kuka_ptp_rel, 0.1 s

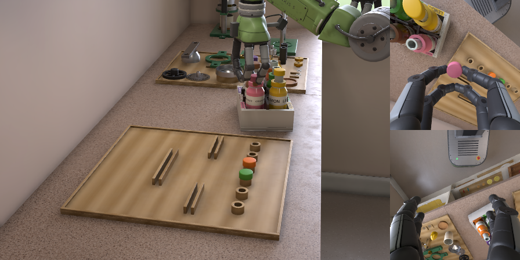R joints -9 -54 90 82 105 165 23, 356 -156 219, 0 0 -100, 0 100 0, 126, tips 18 -74 147, 18 74 147, -18 74 147, -18 -74 147. L joints 0 -7 52 71 111 158 75, 497 198 166, 0 0 -100, -81 59 0, 20, tips 18 17 145, 18 -19 146, -18 -4 140, -18 4 140. Torso joints 786. Base. Camera -124 1316 591, 52 -75 -40, -82 -57 0

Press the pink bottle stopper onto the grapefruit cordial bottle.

L: PTP_REL {A1 -1.96, A2 2.06, A3 1.00, A4 -2.45, A5 -1.87, A6 2.16, A7 2.40}
L: GRIP(5.9)
